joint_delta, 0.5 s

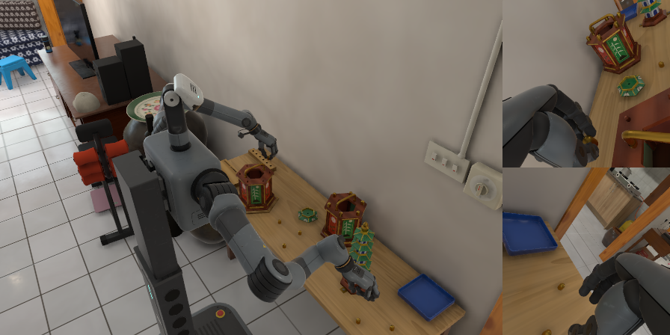R joints -17 82 -24 116 18 -65 111, 426 -507 165, 3 -3 -100, 51 -86 5, 38, tips 17 20 123, 26 74 125, 6 74 124, -13 40 67. L joints 55 82 -75 104 104 -30 -28, 575 286 222, 3 -2 -100, -64 77 -4, 6, tips 17 -36 123, 25 -60 124, 6 -57 125, -14 -43 57. Torso joints 777. Base. Camera -307 -1063 1345, 40 70 -59, 85 -53 -4

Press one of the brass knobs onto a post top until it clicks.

R501499497499497500502501t500500500i500500500m500499500r500500499 L423508588472631418276494t501488496i499507498m500506497r500500500 T502 B500500500
